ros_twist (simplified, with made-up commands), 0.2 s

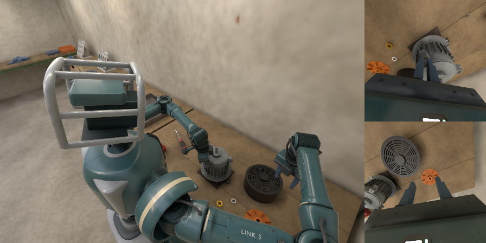R 476 -362 253, 0 1 -100, -16 -99 -1, 50. L 371 -41 172, 21 -2 -98, 70 70 14, 9. Base. Camera -29 -423 869, 46 64 -61, 76 -64 -10

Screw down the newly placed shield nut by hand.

right_twist: {linear: {x: 0.000, y: 0.000, z: 0.000}, angular: {x: 0.00, y: 0.00, z: 0.00}}
right_gripper: {position: 0.050}
left_twist: {linear: {x: -0.001, y: -0.002, z: -0.005}, angular: {x: 0.45, y: -0.03, z: -2.07}}
left_gripper: {position: 0.007}
cmd_vel: {linear: {x: 0.000, y: 0.000}, angular: {z: 0.00}}
